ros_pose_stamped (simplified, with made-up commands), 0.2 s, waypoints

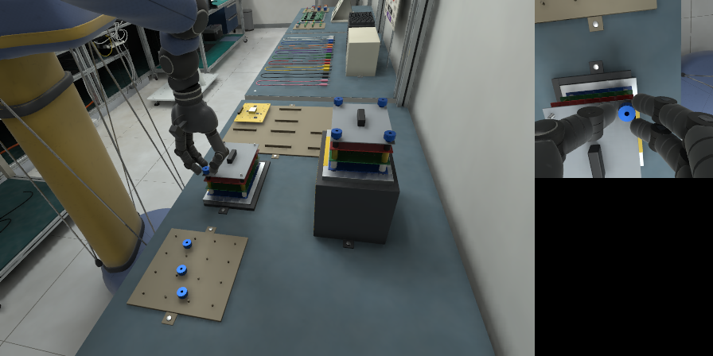R 443 -409 108, 0 0 -100, -89 46 0, 16, tips 0 -20 177, 15 18 178, -15 18 178. Base. Camera 570 -1029 538, 3 78 -62, 99 -10 -7
pose: {position: {x: 0.4426, y: -0.4094, z: 0.1081}, orientation: {x: -0.520, y: 0.854, z: 0.001, w: 0.002}}
gripper: {position: 0.0156}
thumb: {thumb_x: 0.0000, thumb_y: -0.0199, thumb_z: 0.1768}
index: {index_x: 0.0152, index_y: 0.0182, index_z: 0.1778}
middle: {middle_x: -0.0152, middle_y: 0.0184, middle_z: 0.1782}
base: {forward: 0.0000, left: 0.0000, turn_left: 0.000}

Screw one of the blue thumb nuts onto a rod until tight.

pose: {position: {x: 0.4431, y: -0.4083, z: 0.1083}, orientation: {x: -0.685, y: 0.728, z: 0.003, w: 0.002}}
gripper: {position: 0.0154}
thumb: {thumb_x: 0.0000, thumb_y: -0.0196, thumb_z: 0.1768}
index: {index_x: 0.0152, index_y: 0.0180, index_z: 0.1785}
middle: {middle_x: -0.0152, middle_y: 0.0185, middle_z: 0.1781}
